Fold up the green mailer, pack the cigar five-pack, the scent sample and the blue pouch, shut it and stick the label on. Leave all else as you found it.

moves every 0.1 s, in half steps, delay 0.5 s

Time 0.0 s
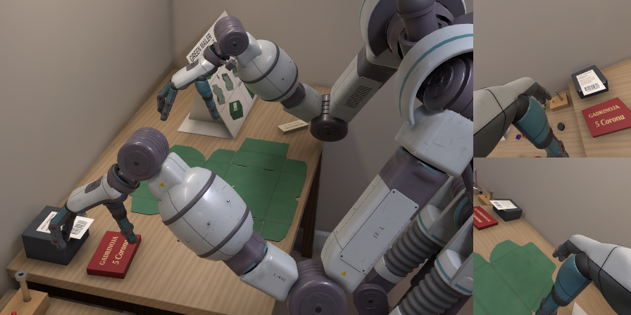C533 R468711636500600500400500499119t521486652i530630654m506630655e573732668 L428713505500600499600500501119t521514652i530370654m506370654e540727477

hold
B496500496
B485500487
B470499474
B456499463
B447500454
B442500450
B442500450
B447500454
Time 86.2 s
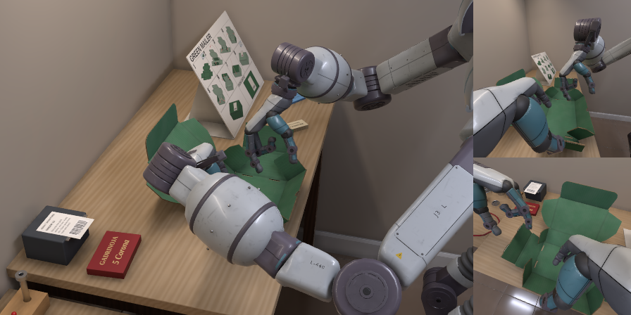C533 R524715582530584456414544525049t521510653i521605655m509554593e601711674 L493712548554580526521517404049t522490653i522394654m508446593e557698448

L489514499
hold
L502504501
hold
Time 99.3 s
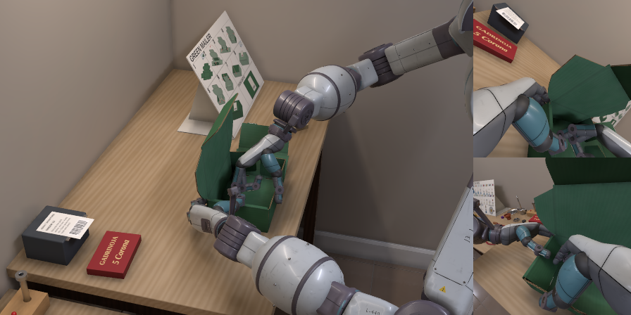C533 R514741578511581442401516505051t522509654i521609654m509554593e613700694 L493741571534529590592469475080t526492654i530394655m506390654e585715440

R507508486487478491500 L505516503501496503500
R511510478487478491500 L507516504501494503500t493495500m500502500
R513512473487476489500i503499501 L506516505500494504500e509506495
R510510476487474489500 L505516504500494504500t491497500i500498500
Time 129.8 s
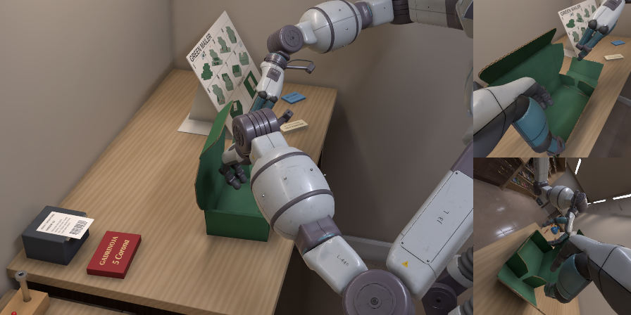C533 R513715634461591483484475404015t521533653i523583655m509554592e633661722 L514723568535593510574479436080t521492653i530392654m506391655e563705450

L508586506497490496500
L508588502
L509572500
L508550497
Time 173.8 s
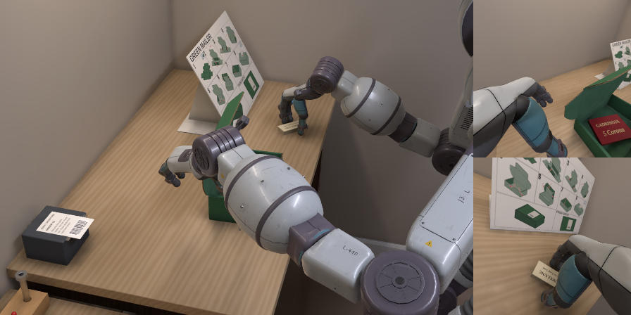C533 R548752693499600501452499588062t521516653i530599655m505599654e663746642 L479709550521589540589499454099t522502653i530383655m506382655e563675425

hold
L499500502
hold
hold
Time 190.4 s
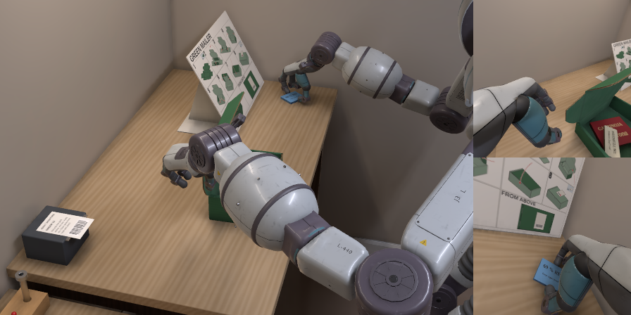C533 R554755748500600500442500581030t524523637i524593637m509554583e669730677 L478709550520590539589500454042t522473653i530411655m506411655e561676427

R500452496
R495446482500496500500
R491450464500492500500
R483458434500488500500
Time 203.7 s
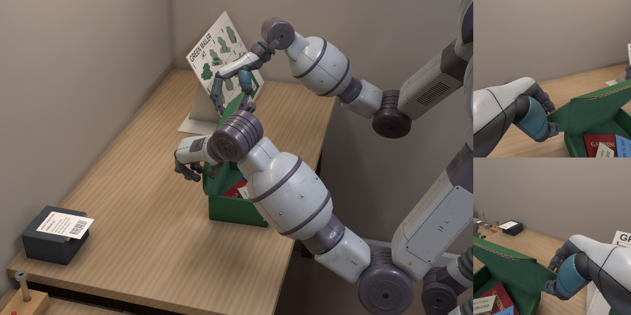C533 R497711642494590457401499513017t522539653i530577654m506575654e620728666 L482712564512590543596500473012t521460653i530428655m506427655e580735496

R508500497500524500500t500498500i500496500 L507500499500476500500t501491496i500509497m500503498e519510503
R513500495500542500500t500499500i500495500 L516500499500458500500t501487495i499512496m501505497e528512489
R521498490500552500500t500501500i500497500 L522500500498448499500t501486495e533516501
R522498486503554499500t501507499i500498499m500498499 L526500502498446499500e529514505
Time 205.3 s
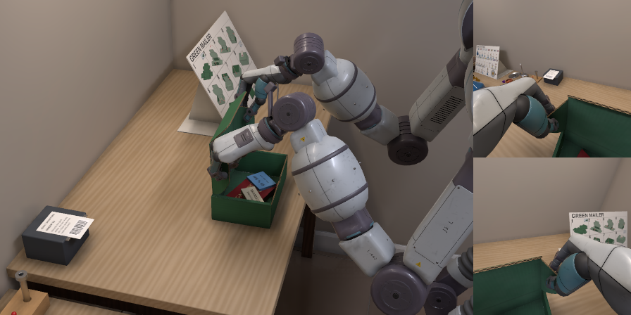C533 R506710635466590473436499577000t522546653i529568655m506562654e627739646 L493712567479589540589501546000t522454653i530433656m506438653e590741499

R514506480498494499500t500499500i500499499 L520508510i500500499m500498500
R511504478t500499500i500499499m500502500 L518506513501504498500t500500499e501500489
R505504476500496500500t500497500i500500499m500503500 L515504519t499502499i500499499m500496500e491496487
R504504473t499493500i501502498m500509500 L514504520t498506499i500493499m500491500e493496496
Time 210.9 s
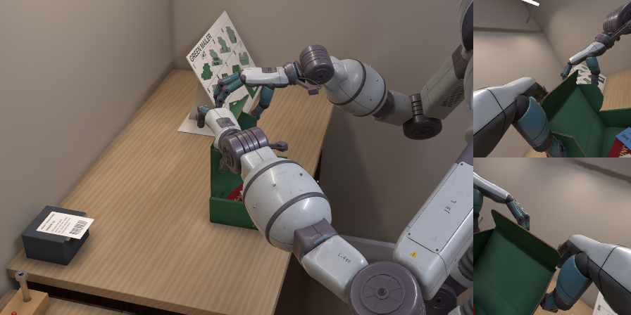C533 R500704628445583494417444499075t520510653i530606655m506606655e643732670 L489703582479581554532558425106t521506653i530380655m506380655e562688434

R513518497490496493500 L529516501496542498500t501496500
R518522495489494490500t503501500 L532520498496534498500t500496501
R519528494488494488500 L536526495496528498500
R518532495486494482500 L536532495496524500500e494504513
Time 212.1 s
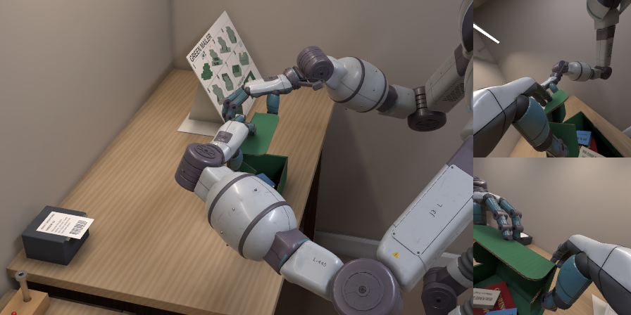C533 R508715625463589474408462499074t522511653i530606655m506606655e648729677 L506711579523578558473562427105t523504654i530378654m506378654e558701451

R501500503t499500500 Lt501498500
Rt498500500 Li499507501
Lt501500500
Li499506501
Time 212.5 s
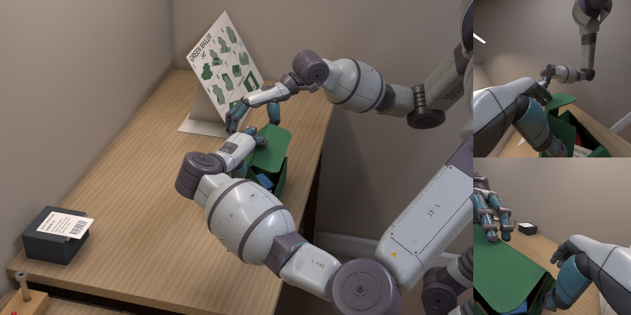C533 R511723626476593471403474499075t523511653i530606655m506606655e647728679 L511718577529579554464561429106t521503653i531375654m506378654e558702453

Lt501500500
Lt501500500i499505501
R503494499499500497500t500502500i500498500m500498500 Li499504501
R529464496503504486500t500505500i500495500m500495500 L499506497i500501500
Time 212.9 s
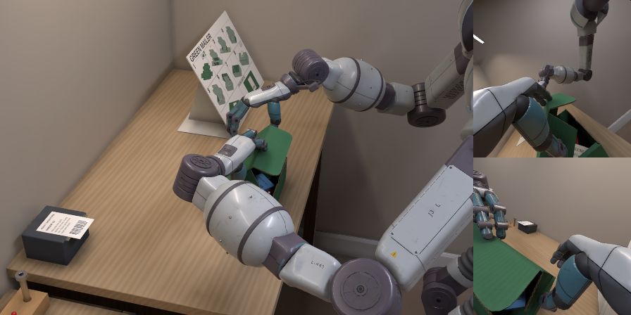C533 R511724627477593471403475499075t522510653i530606655m506606655e648727680 L511718576529579553463561430105t521503653i531376654m506378654e558702453

R552432490509508473500i500495500m500495500 L497508496t500499500i501500500
R552418472514514462500t500504500i500495500m500495500 Lt499500500i500500501m500499500
R537424451516518454500t500499500i500499500m500499500 L497508496t499501500i499500500
R516454426517520457500t500505500i500496500m500498500e348466465 Lt500502500m500498500
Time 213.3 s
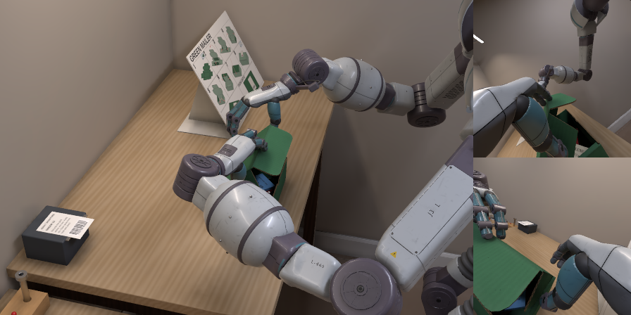C533 R511724627477593472403475499075t521510653i530606655m506606655e648727680 L511718576529580553463561430106t522504653i531376653m506378654e558702453

R499486406515516465500t500501500i500499500e363456471 L499506497t500502500i499501500m500498500
R490512412511510481500e406452496 Lm500498500
R489524437t500501500e451470500
R494520466502500501500t500501500e484494497 Li499504502
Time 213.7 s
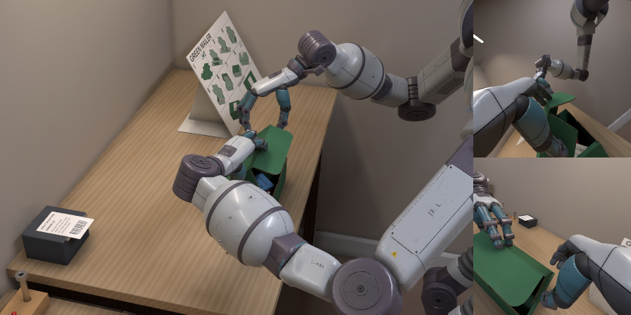C533 R520712625491597477400492504065t522515653i530600655m506600655e637723682 L511719575529580553463560429108t522504653i531373653m505378654e558702452

R499508488499500502500 Li499505502
Li499505502m500501500
Lm500502500
L496500498t500498500i499506502
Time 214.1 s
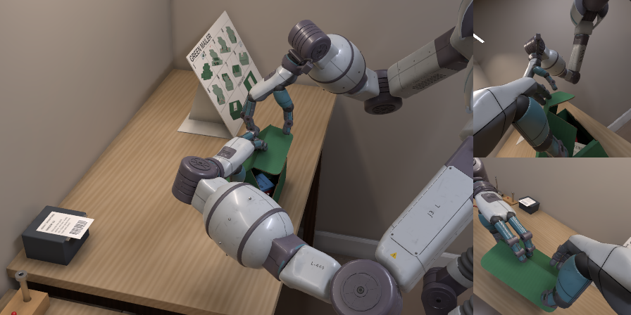C533 R522708607512598487402514516061t522517653i530598655m506599655e610714678 L510719575530580553463561429113t521506653i531370652m505375654e559702452

R500502500500500500500 L485486490496498500500t500494500i499505501m500505500
R500504500501500503500 L470472483490494502500t500491500i499504501m500508500
R500504500500500504500 L449472499474482503500t500490500m500510500e465454494
R501504498500500504500 L433484523461472503500t500490500m500511500e448442510
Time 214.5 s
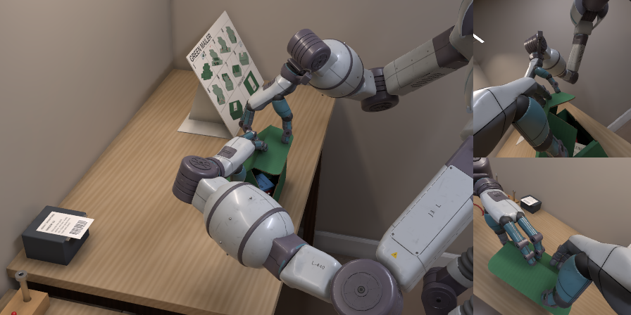C533 R522710603512599487402514517061t522517653i530599655m506599655e608713677 L510719575530580553463560429113t521506653i531372653m505375654e559702452

R502504501501500503500 L425492539454468504500t500490500m500511500e438440527
R501504503501500503500 L427504549454470504500t500489500m500511500e435444546
R500506500500500504500t500501500 L440532562457482506500t500496500m500510500
R500504500500500504500m500499500 L453554577463496507500t500497500m500505500
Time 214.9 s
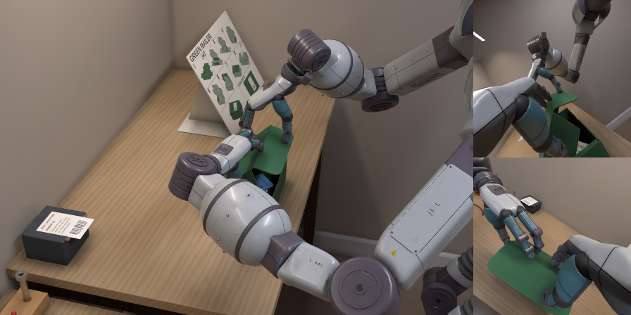C533 R521710603511599488402513517061t522517653i530599655m506599655e609713677 L507716573528581551464558427102t522500653i530376654m505380654e557700452

R499506502501500503500 L465572585466502506500t500498500m500504500
R499504502500500504500 L470572583468504506500
R499510502502500510500 L492574567479502506500t500498500
R500514500502500514500 L513570551491500505500t500502500i500501500m501500500
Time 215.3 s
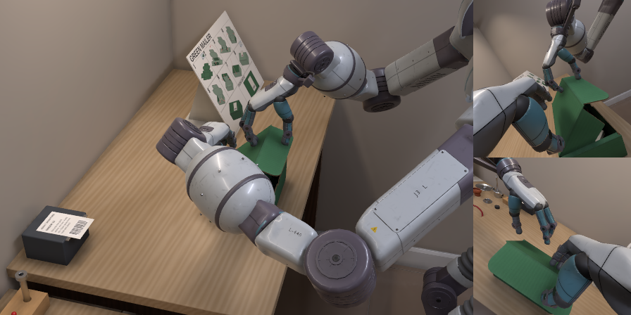C533 R522711603508599488402510517061t522517653i530599655m506599655e610714678 L492716579519595527481530407082t522488653i530376655m505395654e544688457

R499516497503500517500 L524556528t500496500i500505501m500502500e507520517
R496520498505500518500t499502500 L523536511t500501500i500501500m500501500e507514499
R492528503503500517500 L514520503t500498500i500504500
R487538503502500514500 L506512501i500506500m500499500
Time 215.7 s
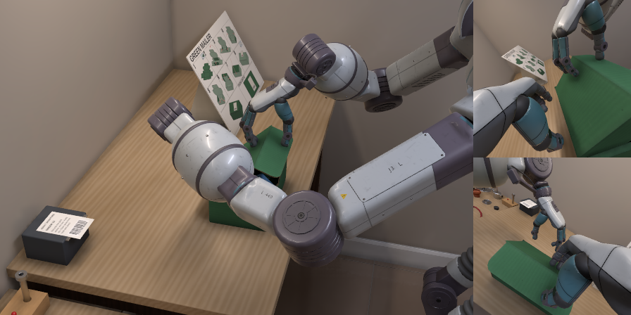C533 R521712603505599489402507517061t522517653i530599655m506598655e612714679 L483730594516599501481504402075t522485653i530376655m505401654e533684481

R482540505503500513500 Li500509500
R485542504502500510500 Li500510500
R502542501503500517500t500504499 Li500510500
R520540496503500521500t500503500i500499500 L500500500i500511500
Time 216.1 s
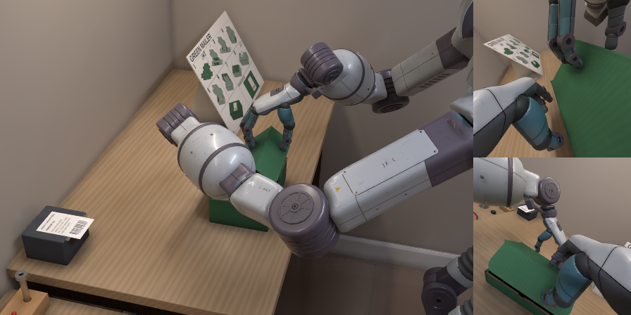C533 R520715603493599492402495517061t521517653i530599655m506598655e617716680 L486741601514599497481500402072t522483653i530379655m506403654e533688487

R530534493501500507500t500506500i500497500m500498500e543512508 Li500511500
R530528493495500487500t500508500i500496500m500495500e508502502 Lt500492499i500503500m500503500
R519534494491500464500e475498492 Lt501482498i500506500m500506499
R512540495489500450500e453496482 Lt501482497i500507499m500506499
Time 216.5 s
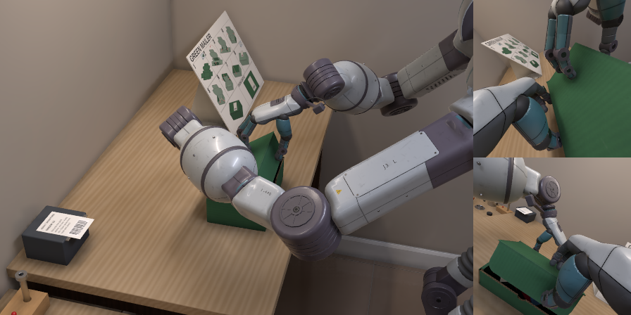C533 R517722604485599494402486517064t521515654i530599655m506599655e624719681 L487742601514599498481500402067t522483653i530388655m506402654e534689486

R509546495491500455500e466500483 Lt500508501i500502500m500497501
R512556495m500487501e490506488 Lt499515502m500495501
R513560495t500502500i500490500
Rt500503500m500486501
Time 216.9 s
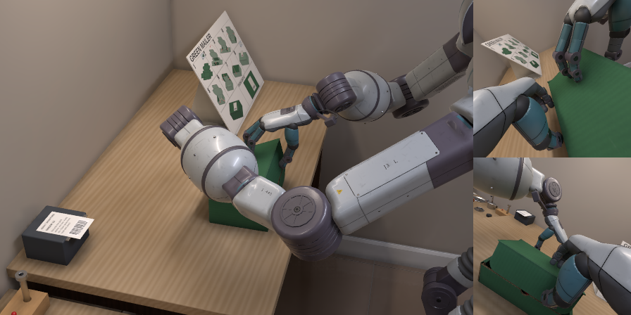C533 R522726603478597495404479516066t521517653i530602655m506606654e632721682 L487742601514599498481500402059t522481653i530400655m506402654e534689486

R511558496494500475500i500488500
Rt500503499
Rt500499500i500490500m500486501
hold
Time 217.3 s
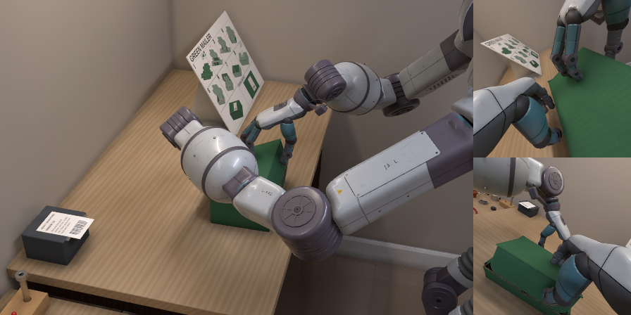C533 R522724603492599492402494517065t521521653i530604655m506610653e624719681 L487743601514599498481500402054t522477653i530403655m506403655e534689486

L494500504
Rt500501500 L491500505
Rt500502500i500489500
Rt500503499m500485501 L495500502
Rt500501499m500486501
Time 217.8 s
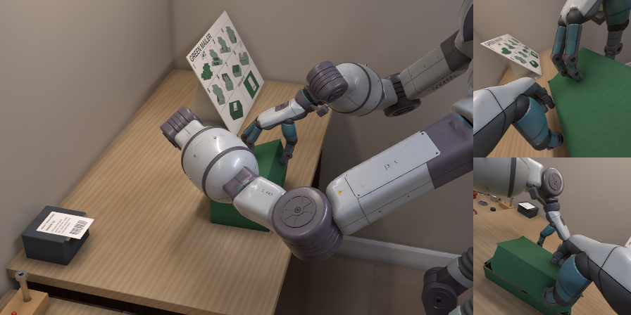C533 R523725603491599492402492518065t522522653i530605655m506610653e625719681 L488742601514599498481500402060t521482654i530402655m506402655e534689486

Ri500490500
R509554495496498476500
R507540495497498483500t500500501 L496502498
R504528495497496492500 L498502495500498500500
R500512496499496497500 L499500493500496500500
R498502495499496502500t500501500 L499500493500496500500
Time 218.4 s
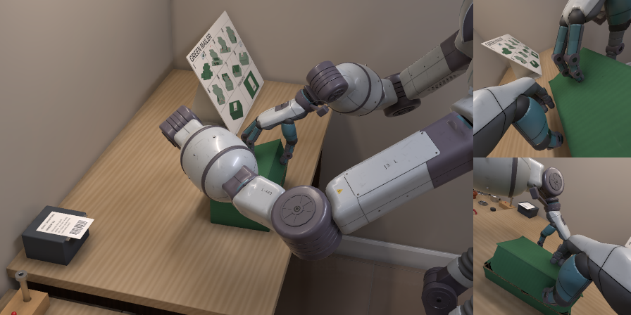C533 R523725603491599492402492518065t522522653i530604655m506610653e625719681 L487742601514599498481500402060t521482654i530402655m506402655e534689487

R492496498499496506500 L501500494
R486496502501498507500 L502502496
R479500503t501505499i500498499
R479508503t500499500i500503500m500501501
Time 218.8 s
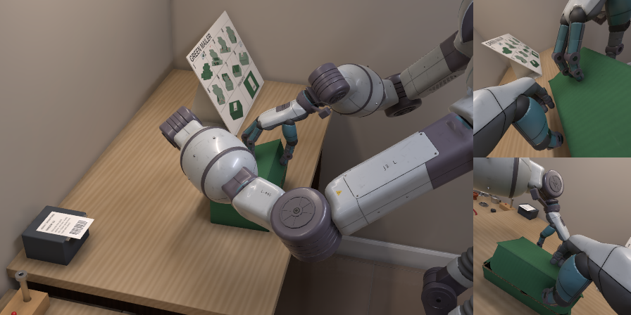C533 R522725603487599493402488516064t522520653i530602655m506607654e626720682 L487742601514599498482500402060t521482654i530402655m506402655e534689486

R487508505498500499500
Rt500501500m500501500 Li501500500
Rt500504500
hold
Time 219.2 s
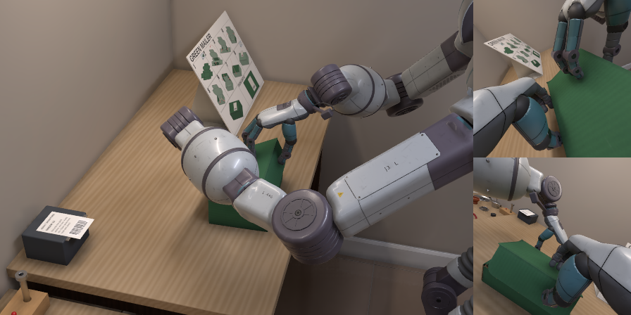C533 R520723603482598494402482514058t521518653i530595655m506597654e628720682 L487742600513599498483500401060t521482654i529402655m506402655e534689484

R500500500t499505500 L500500500500500500500i502500500
Rt499506500
hold
Rt499507499 L502502501
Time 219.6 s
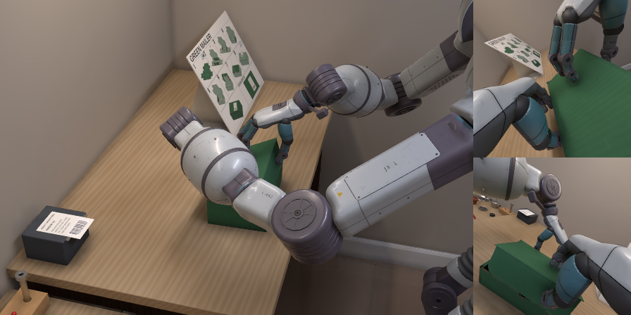C533 R518724603482598493402483514063t522514653i530598655m506598655e627719682 L487742600514599498484500401060t521482654i529402655m506402655e534689484

Li501500499
R497504501t499507499
R495506502 L504506500
R495508502t500507500 L507508499
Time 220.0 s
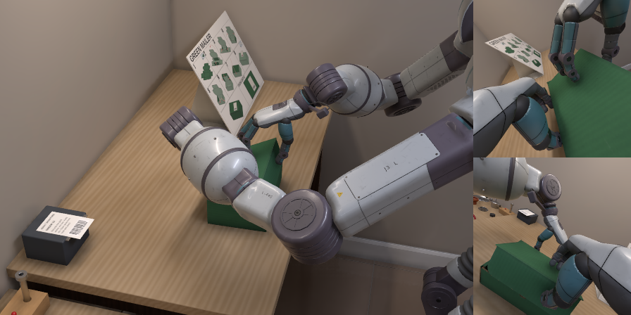C533 R518723603482598493402483514062t522515653i530598655m506598654e626719682 L486742600513599498484500401060t521483654i530402655m506402655e534689484

R497508501 L507508499
Li501500501
hold
Li502500501
R497506501
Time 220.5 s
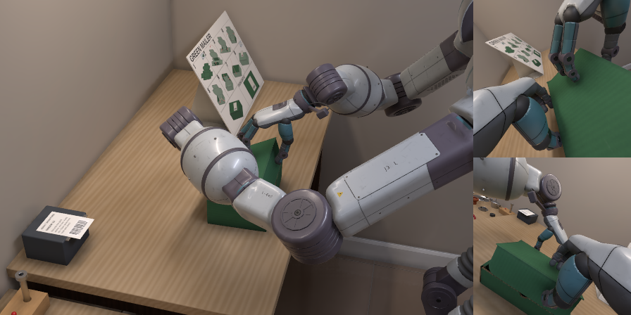C533 R518724603482598493402483514061t521517653i530598655m506598654e627719682 L486742600513599498484500401060t521483654i530402654m506402655e534689484

R499516497501498512500 Lt501500499
R504526495502496519500
R514528494500498504500 L502508501
R516524495497500483500t501506500 L496506503
R512524495494500462500 L495506502
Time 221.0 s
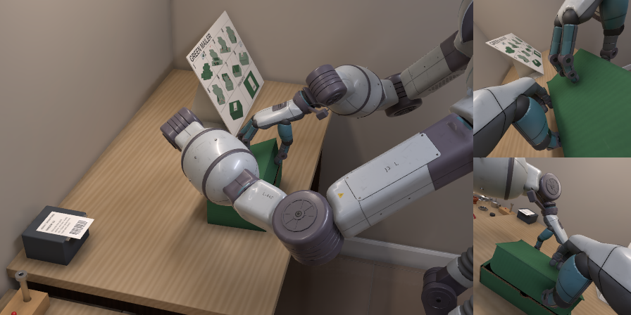C533 R518724603482598493402484514059t521518653i530598655m506598654e627719682 L487742600514599499485501401060t521483654i529402655m506402655e535689484

R506522496493500452500m500495500e443486490 L493506501t500500501
R504516497494498466500t500502500m500494500e459488493
R503510499t500497500m500496500 Li499500500
Rt500495500m500497500
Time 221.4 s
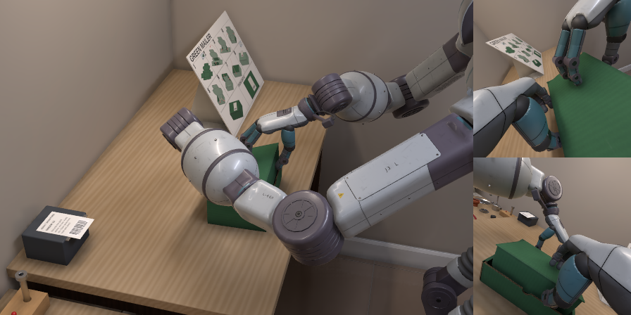C533 R520728603477597494403477512062t521517653i530598655m506601654e632721682 L487742600514599499485501401060t521483653i530402655m506402655e535689484

Li499500500
hold
Rm500499501
hold
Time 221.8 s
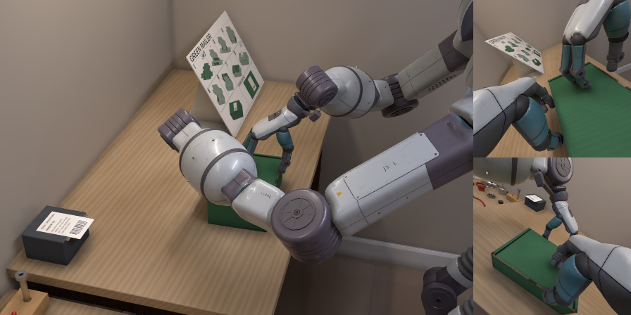C533 R522732601502599490401504512055t521523653i530598655m506599654e624719680 L485743600514599498484501401060t522483653i531402655m506402655e534689485

hold
Rm500501501 L503500499
L504502497
hold
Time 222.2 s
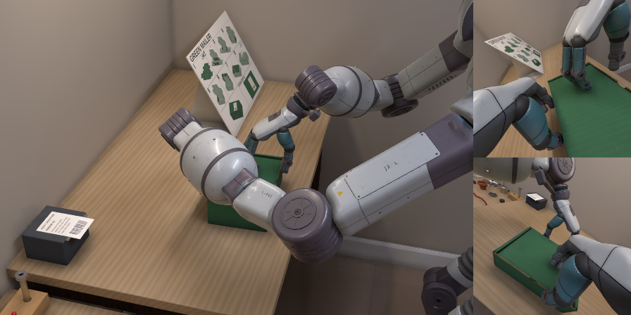C533 R523732601503599490401504512058t521519653i530598655m506597654e623719680 L486743600514599498484500401060t522483654i530402655m506402655e534689485

Rm500501501 L500502500
Rm500502501
hold
R502500501t500503500i500497500m500498500 L495494496t500498500i500503500m500503500
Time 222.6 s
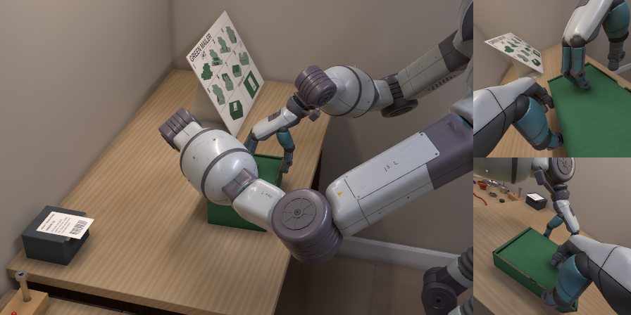C533 R522732601503599490401504512058t521518653i530598655m506597654e623719680 L486743600514599498484500401060t522483654i530402655m506402655e534689485

R500484500t500506500i500494500m500494500 L484474483500496500500t500494500i500506500m500506500
R499466502t500509500i500491500m500490500 L477456466499488502500t500491500i500509500m500509500
R496460503500496500500t500511500i500490500m500489500 L484444447499474506500t500489500i500511500m500510500
R495464506502490501500t500510500i500489500m500489500 L494442430499462511500t500490500i500506500m500505500
R493470510502484501500t500510500i500495500m500495500 L505440418499450515500t500496500i500506500m500505500
R489474513502480501500t500503500i500494500m500495500 L513444410498442517500t500497500
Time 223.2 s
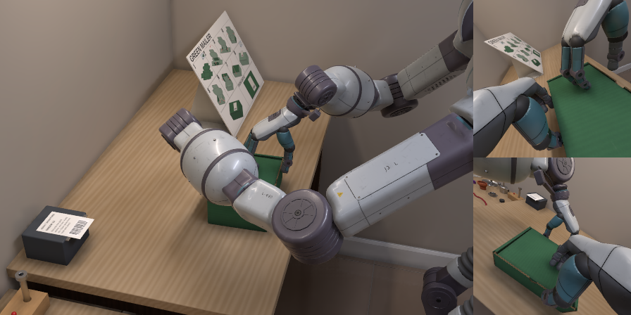C533 R523732601503599490401504512058t521519653i530597655m506597655e623719680 L486743599514599498484500401059t522482654i530402655m506402655e534689485

R488476514501478503500t500503500 L522458406499440515500t500497499i500504499
R488476514501476503500t500501499i500497499m500498499 L527472404501440512500t500499500i500500499e561474385
R488478514502476501500t500499500i500499500m500499500 L532486400503440508500t500499500m500501500
R486478515502478501500t500499500 L532488398503438508500
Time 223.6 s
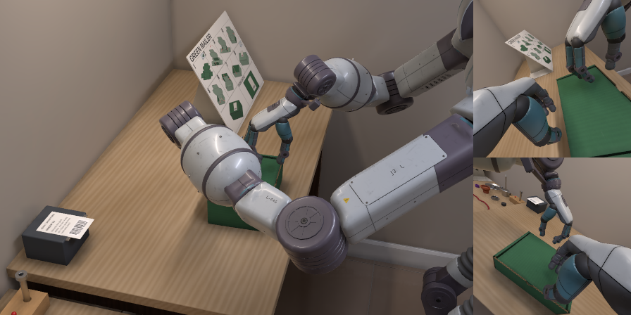C533 R522724602503599490400504508034t521530653i530585655m506584655e620717681 L482731589509600499502499400037t522471654i530414655m506413655e536685471

R487480514501476503500t500504500i500497500m500498500 L535494397501438507500i500500501
R485480517503472504500t501510498i500494498m500497499 L532494404501440507500
R480488528503462504500t500501500i500501500m500501500 L516496421501444507500
R474498534503450504500i500503501 L492498449502450510500
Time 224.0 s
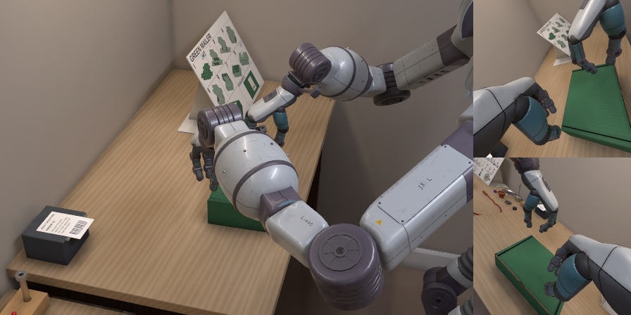C533 R520719605503600492400503492024t521535653i530579655m506579654e619712686 L486722569497600500545501411030t522467653i530418654m506416655e548679444

R468502538505442504500 L455504496503462513500
R467506540505438504500i500501500 L422508535503472513500e460550563
R464506540503438504500 L406512556505476513500e448554584
R465504543503438504500 L400512562504476515500e449554591
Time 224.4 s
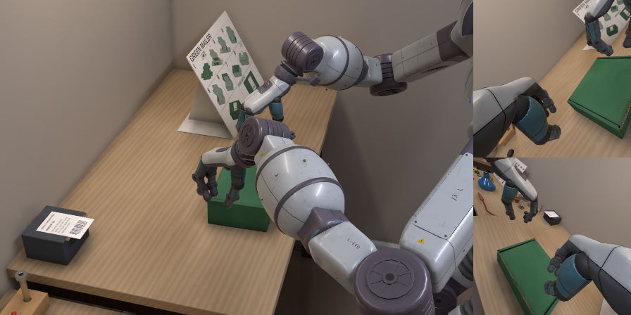C533 R517714609503600495404501473018t522539653i530576654m506578654e617706691 L493719547491600500580507440030t522467653i530417655m506417655e563676425

R466502541504438506500 L403510561505478516500
R474504534504446506500 L405508562505478516500
R486502520503470504500 L403510561505478516500e459542602
R495500506502490501500 L402510563505478518500e460534603
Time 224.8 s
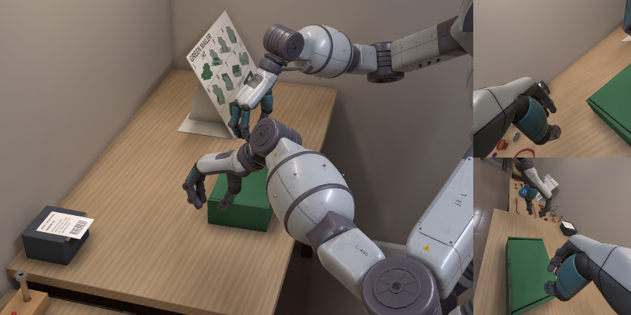C533 R511713616501600499423500436022t521537653i530579655m506579655e615698696 L485719543482598499593517467030t522467653i530417655m506417655e563681428

L405510562505478518500e463528602
L411514550504482520500e475524588
L424520514504490524500e495520542
L443528470503498530500e519518489
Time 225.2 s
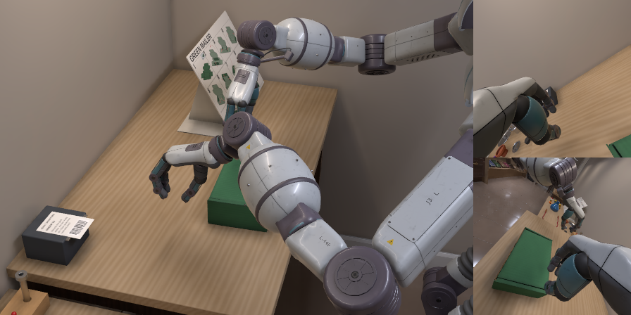C533 R503714625496600501458500409022t521537653i530579654m506579655e609693697 L463720556472596500595528484030t522467653i530417655m506417655e553692448

L463538426502506537500e543518439
L470538403502514541500e560516414
L471542401503520544500e566518416
L470540416504522542500e560520436
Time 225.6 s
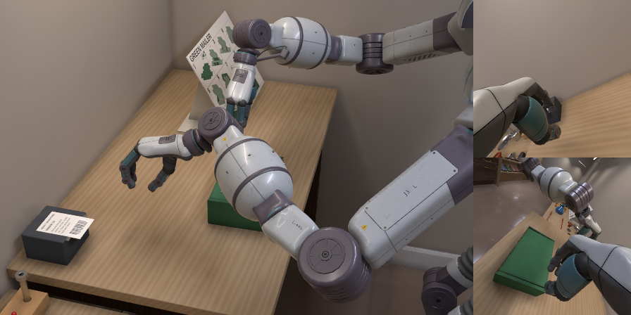C533 R503714626496600502463500407022t521537653i530579654m506579655e607692697 L442722567460592498592540500030t522467653i530417655m506417655e545698468

L475534443504522533500
L476526463504522529500
L475522470505522527500e525522499
L484522479503516517500e513512500
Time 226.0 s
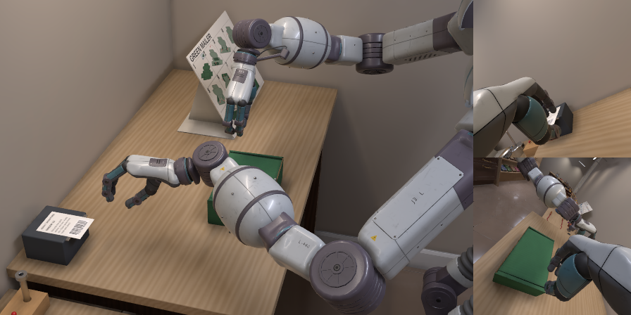C533 R503714626496600502462500407022t521537653i530579654m506579655e607692697 L432727555438578502578562498030t522467653i530417655m506417655e553701458

L492512489501506507500e504504502
hold
hold
L497502501
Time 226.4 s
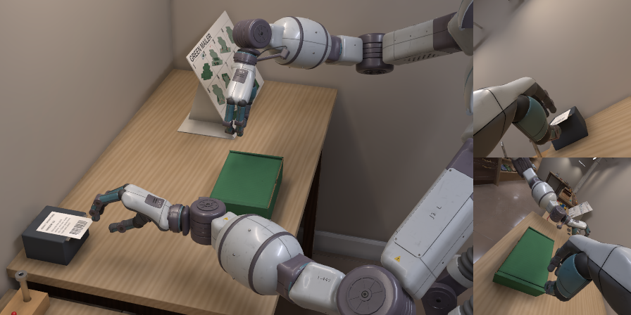C533 R503714626496600502462500407022t521537653i530579654m506579655e607692697 L425732542421559516558580489030t522467653i530417655m506417655e563705449

L481506506500498500500
L466510510500496500500
L464510514
L470506512500498500500
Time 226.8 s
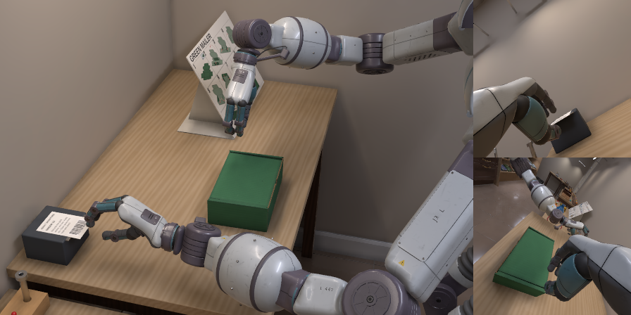C533 R503714626496600502462500407022t521537653i530579654m506579655e607692697 L423734539418553522551585486030t522467653i530417655m506417655e565706449

L474504507
L480504504
L487500503
hold
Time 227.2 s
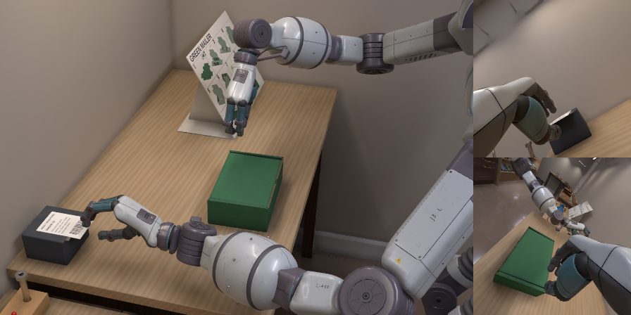C533 R503714626496600502462500407022t521537653i530579654m506579655e607692697 L419735540418553521551585487030t522467653i530417655m506417655e563707453

hold
hold
Lt499496500i500505500m500504500
Lt499495500i500506500m500505500
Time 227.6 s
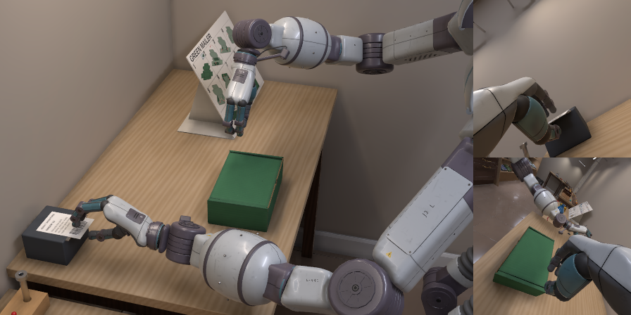C533 R503714626496600502462500407022t521537653i530579654m506579655e607692697 L413737542418553520551585487030t522467653i530417655m506417655e560708459

Lt500495500i500507500m500505500
Lt500495500i500507500m500505500
Lt500495500i500507500m500505500
Lt500495500i500507500m500505500
Lt500495500i500507500m500505500
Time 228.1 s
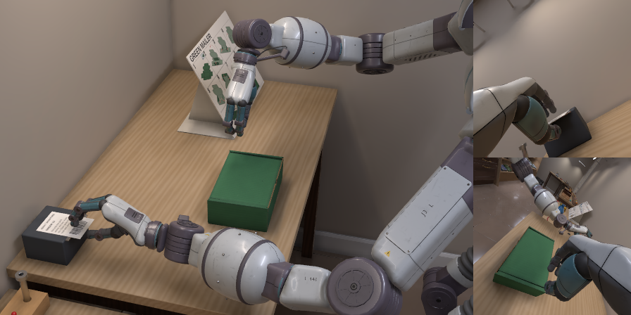C533 R503714626496600502462500407022t521537653i530579654m506579655e607692697 L413736542418553520551585487028t522466653i530418655m506418655e559708459

Lt500495500i500507499m500505500
Lt500495500m500506500
Lt500499500i500502499m500506500
Lt500497499i499504499m500500499
